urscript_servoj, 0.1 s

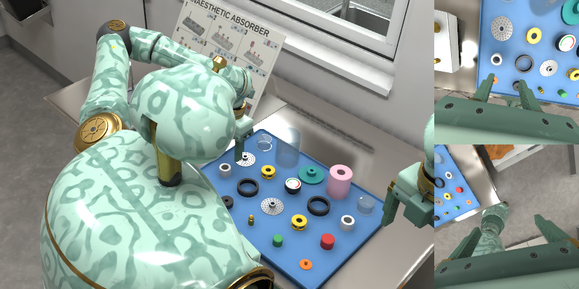R joints 141 61 -95 118 -108 141 -170, 331 -276 361, 0 0 -100, -5 -100 0, 110. L joints 120 61 -120 124 123 -91 93, 389 278 121, -1 -1 -100, 13 -99 1, 50. Torso joints 356. Base. Camera -208 -497 993, 44 61 -66, 81 -58 0
servoj([2.4590, 1.0649, -1.6601, 2.0566, -1.8885, 2.4539, -2.9621]) # right
rq_move(0) # right
servoj([2.0995, 1.0728, -2.0988, 2.1563, 2.1441, -1.5963, 1.6169]) # left
rq_move(140) # left
set_torso([0.356])
set_base([0.000, 0.000, 0.0000])

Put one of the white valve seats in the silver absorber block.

servoj([2.4618, 1.0702, -1.6648, 2.0560, -1.8933, 2.4575, -2.9693]) # right
servoj([1.9950, 1.1234, -2.1173, 2.1080, 2.0117, -1.5283, 1.5457]) # left
set_base([0.000, 0.000, 0.0001])
